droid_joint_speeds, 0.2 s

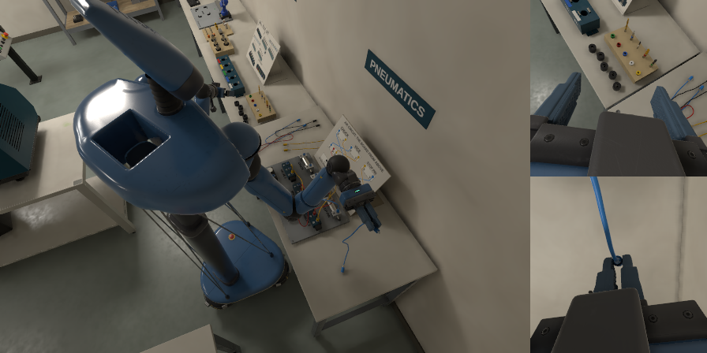R joints 49 19 138 -71 -88 -158, 173 -639 1324, -50 -86 -9, 86 -51 0, 12. L joints 20 5 140 0 -95 0, 504 371 1137, 72 26 -64, 34 -94 0, 94. Torso joints 736. Base. Camera -265 -687 2134, 39 43 -82, 63 -77 -10

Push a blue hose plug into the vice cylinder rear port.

[0.00, 0.20, 0.03, 0.01, -0.07, -0.22, 1.00, 0.00, 0.00, 0.00, 0.00, 0.00, 0.00, 0.00, 0.000, 0.000, 0.000, 0.00]
